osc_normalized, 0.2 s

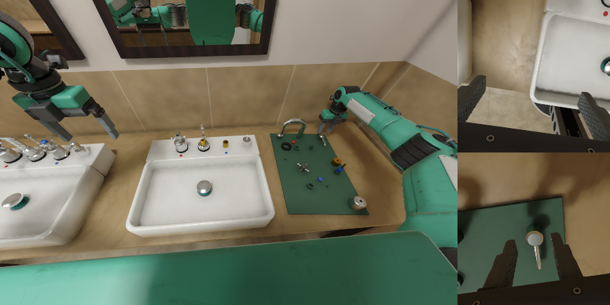R 704 -567 68, -1 0 -100, -5 -100 0, 40. L 446 332 351, 0 1 -100, 0 -100 -1, 110. Base. Camera 132 -6 629, 63 -5 -77, -8 -100 0

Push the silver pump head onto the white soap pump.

[-0.004, 0.000, -0.015, 0.002, -0.004, 0.001, 0.27, 0.000, 0.000, 0.000, 0.000, 0.000, 0.000, -1.00, 0.000, 0.000, 0.000]
